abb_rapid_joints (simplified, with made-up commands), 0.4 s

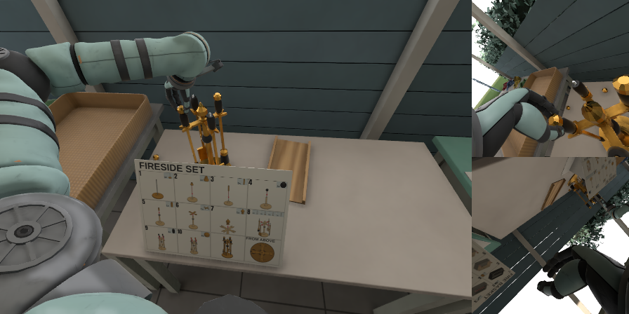R joints -19 65 9 113 -20 13 -14, 460 -438 318, 97 -26 -2, 26 96 -5, 16, tips 13 25 105, 20 54 105, 6 53 105. L joints 71 87 -67 104 107 -124 158, 461 468 338, 0 0 -100, -13 -99 0, 19, tips 13 -22 105, 20 -53 106, 6 -55 106. Torso joints 290. Base. Head 32 44. Camera 101 44 701, 56 38 -73, 53 -85 -4
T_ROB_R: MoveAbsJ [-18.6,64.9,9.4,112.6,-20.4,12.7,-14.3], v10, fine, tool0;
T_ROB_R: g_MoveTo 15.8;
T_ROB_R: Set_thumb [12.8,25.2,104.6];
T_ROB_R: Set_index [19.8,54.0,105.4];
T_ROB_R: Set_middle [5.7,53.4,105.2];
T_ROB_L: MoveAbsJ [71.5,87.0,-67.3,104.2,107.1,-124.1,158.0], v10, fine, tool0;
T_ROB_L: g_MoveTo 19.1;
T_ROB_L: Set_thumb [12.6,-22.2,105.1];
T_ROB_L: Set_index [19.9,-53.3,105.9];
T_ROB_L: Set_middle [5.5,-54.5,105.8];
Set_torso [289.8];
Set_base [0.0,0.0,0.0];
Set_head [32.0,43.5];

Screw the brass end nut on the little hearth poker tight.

T_ROB_R: g_MoveTo 15.7;
T_ROB_R: Set_thumb [12.5,25.2,104.8];
T_ROB_R: Set_middle [5.6,53.7,105.2];
T_ROB_L: MoveAbsJ [71.5,87.0,-67.3,104.2,107.2,-124.2,158.0], v10, fine, tool0;
T_ROB_L: g_MoveTo 0.9;
T_ROB_L: Set_thumb [14.6,-44.2,97.1];
T_ROB_L: Set_index [18.2,-41.9,101.3];
T_ROB_L: Set_middle [4.5,-44.7,100.9];
Set_head [31.9,43.5];
